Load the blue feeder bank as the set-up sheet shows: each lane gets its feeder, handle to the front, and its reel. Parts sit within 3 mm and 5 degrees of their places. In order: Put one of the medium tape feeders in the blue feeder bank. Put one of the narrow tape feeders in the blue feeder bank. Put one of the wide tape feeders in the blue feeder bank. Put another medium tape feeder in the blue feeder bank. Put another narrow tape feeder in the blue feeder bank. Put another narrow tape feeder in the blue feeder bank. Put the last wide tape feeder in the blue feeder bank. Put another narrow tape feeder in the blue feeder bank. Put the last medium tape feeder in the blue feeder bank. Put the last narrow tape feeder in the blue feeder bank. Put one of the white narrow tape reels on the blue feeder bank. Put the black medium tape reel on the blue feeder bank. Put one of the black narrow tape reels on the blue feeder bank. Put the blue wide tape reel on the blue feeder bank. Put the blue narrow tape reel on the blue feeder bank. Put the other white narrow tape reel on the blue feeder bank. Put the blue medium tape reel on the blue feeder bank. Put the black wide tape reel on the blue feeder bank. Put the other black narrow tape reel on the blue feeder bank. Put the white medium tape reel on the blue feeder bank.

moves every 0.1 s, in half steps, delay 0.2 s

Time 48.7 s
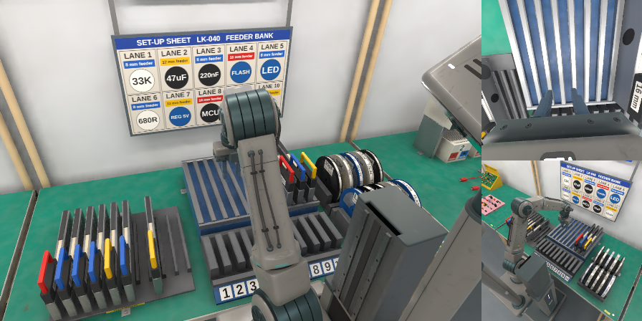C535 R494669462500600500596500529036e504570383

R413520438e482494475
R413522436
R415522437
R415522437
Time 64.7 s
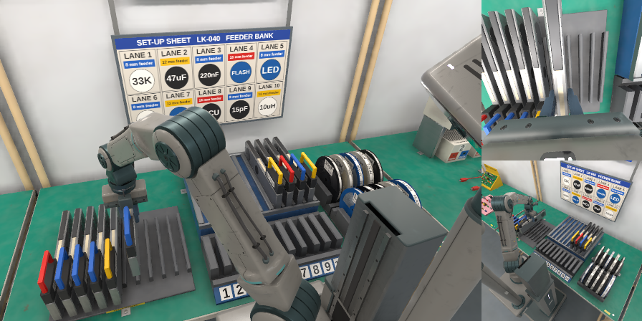C535 R431673423499600500596501529022e485571368

R585482565e532494523
R585482565e530496523
R585482563e528498524
R585482563e526500525
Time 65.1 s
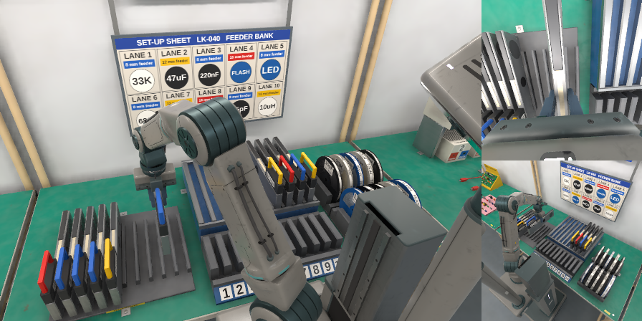C535 R449670437499600500596501530022e493570373

R587482564e525502527
R585484565e524504530
R585484563e524506532
R585482563
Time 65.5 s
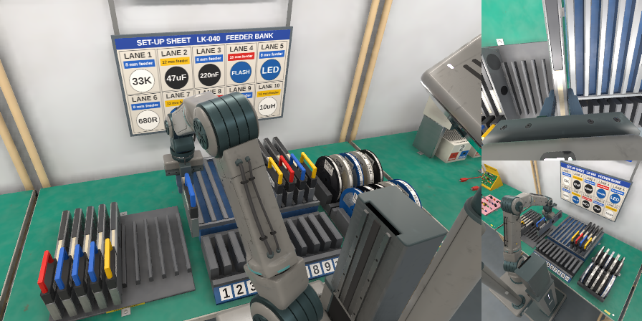C535 R467668451499600499596501530022e498570379

R587482562
R585482565502502499500
R585482565504502501500
R585482565
